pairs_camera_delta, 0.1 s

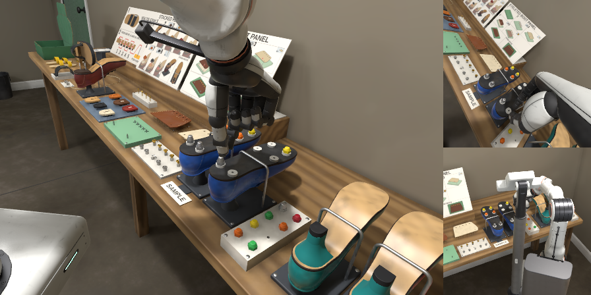R 12 -7 570, -7 88 48, 44 -40 80, 0, tips 22 50 175, 23 80 176, 9 62 104, -14 57 93, -30 56 84. Base. Camera 458, 6 -88 -48

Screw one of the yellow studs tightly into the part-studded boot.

position x=+40 y=+33 z=-11 rotation rx=-0.4 ry=+0.4 rz=-0.4 grip=+8 thumb thumb_x=-1 thumb_y=-4 thumb_z=+2 index index_x=-1 index_y=+8 index_z=+2 middle middle_x=+0 middle_y=+0 middle_z=+2 ring ring_x=+0 ring_y=-1 ring_z=+1 little little_x=+0 little_y=-1 little_z=+1
